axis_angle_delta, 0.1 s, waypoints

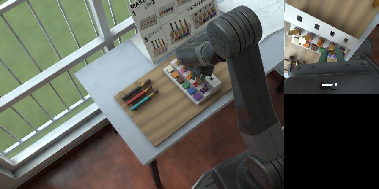R 522 -22 84, 1 0 -100, -74 -67 -1, 26. Base. Camera -56 379 1251, 46 -12 -88, -42 -90 -10

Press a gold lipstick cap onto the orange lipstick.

position: 0.0 0.0 1.0; rotation: -0.39 0.92 -0.06 0.5
base: 0.0 0.0 0.0
